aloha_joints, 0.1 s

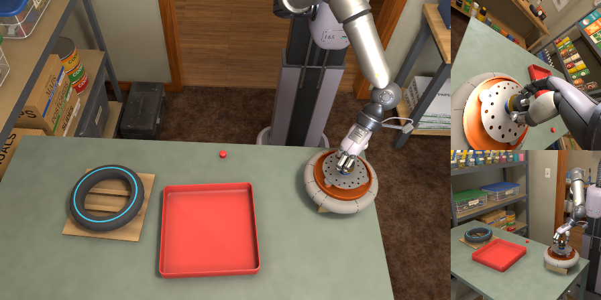R joints 136 -13 25 83 -58 -52 105, 568 -4 163, 0 1 -100, 75 -66 0, 39, tips 13 13 105, 20 65 106, 6 66 105, -9 34 55. Torso joints 830. Base. Camera 1129 -300 984, -58 -4 -81, -5 100 0
[2.366, -0.233, 0.434, 1.450, -1.010, -0.903, 1.835, 0.49, 0.013, 0.013, 0.105, 0.020, 0.065, 0.106, 0.006, 0.066, 0.105, -0.009, 0.034, 0.055, 0.830, 0.000, 0.000, 0.000]

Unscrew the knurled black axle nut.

[2.134, -0.287, 0.484, 1.028, -0.877, -1.440, 2.172, 0.36, 0.013, 0.018, 0.105, 0.020, 0.059, 0.106, 0.006, 0.060, 0.105, -0.009, 0.034, 0.055, 0.830, 0.000, 0.000, 0.000]
